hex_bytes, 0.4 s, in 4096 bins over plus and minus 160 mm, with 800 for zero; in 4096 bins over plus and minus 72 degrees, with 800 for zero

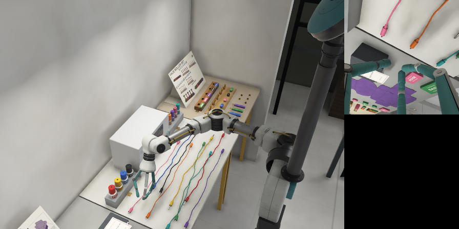R -148 1356 1038, -14 86 -49, 91 -9 -41, 17, tips 0 -31 200, 6 4 200, -6 4 200. Base. Camera 2341, 0 62 79, 100 0 0

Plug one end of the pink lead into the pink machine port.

8877338D5800800800E82800800800800800800800800800800800800
